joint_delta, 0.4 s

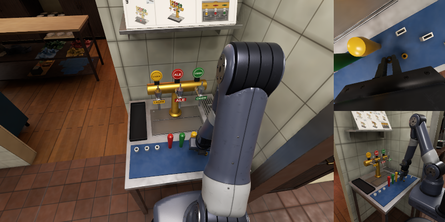R joints 12 36 126 -1 1 1, 377 -67 51, 26 -6 -96, -21 -98 0, 16. Torso joints 511. Base. Head -8 47. Camera 20 143 756, 67 -9 -74, -13 -99 0

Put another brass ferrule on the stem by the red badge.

R486301480506718493494 B500500500
